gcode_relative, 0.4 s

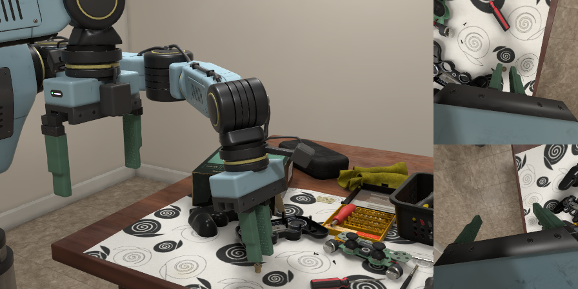R 480 -79 172, 0 0 -100, 0 100 0, 110. L 633 68 38, 21 -4 -98, -16 -99 0, 16. Camera 904 -483 364, -51 82 -27, 85 53 0

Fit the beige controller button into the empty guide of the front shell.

T2 G91 G1 X0.7 Y0.4 Z-17.9
